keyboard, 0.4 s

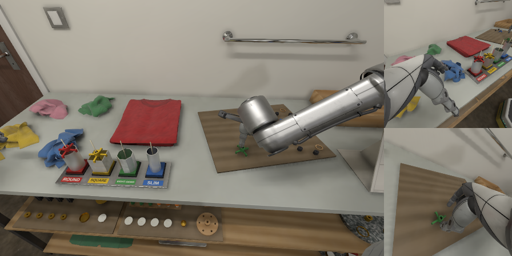R 193 454 482, -3 100 9, 49 -6 87, 30, tips 13 19 134, 16 83 135, 7 47 80, -11 44 71. L -623 390 354, 48 87 -14, -30 0 -96, 104, tips 9 10 133, 25 -112 135, 7 -113 135, -11 -113 131. Base. Head -15 40. Camera 537, 0 64 77, 100 0 0

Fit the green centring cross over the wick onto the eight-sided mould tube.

R> d5 f11 w1
